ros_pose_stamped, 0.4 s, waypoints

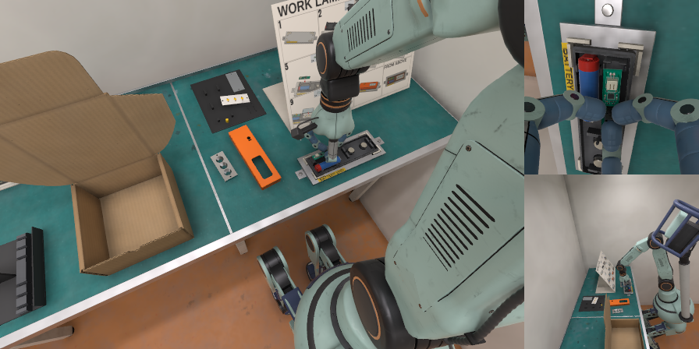R 289 -101 38, -18 -5 -98, 88 -45 -14, 7, tips 0 -14 133, 7 5 133, -10 6 132. Base. Head -25 63. Camera 64 184 547, 41 -19 -89, -42 -91 0
pose: {position: {x: 0.2889, y: -0.1007, z: 0.0383}, orientation: {x: -0.846, y: -0.526, z: 0.088, w: 0.028}}
gripper: {position: 0.0070}
thumb: {thumb_x: 0.0000, thumb_y: -0.0145, thumb_z: 0.1334}
index: {index_x: 0.0074, index_y: 0.0050, index_z: 0.1326}
middle: {middle_x: -0.0095, middle_y: 0.0056, middle_z: 0.1318}
base: {forward: 0.0000, left: 0.0000, turn_left: 0.000}
head: {pan: -0.432, tilt: 1.100}

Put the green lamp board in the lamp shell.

pose: {position: {x: 0.2887, y: -0.1006, z: 0.0291}, orientation: {x: -0.848, y: -0.523, z: 0.081, w: 0.032}}
gripper: {position: 0.0000}
thumb: {thumb_x: 0.0000, thumb_y: -0.0128, thumb_z: 0.1316}
index: {index_x: 0.0054, index_y: 0.0030, index_z: 0.1308}
middle: {middle_x: -0.0078, middle_y: 0.0042, middle_z: 0.1308}
base: {forward: 0.0001, left: 0.0000, turn_left: 0.000}
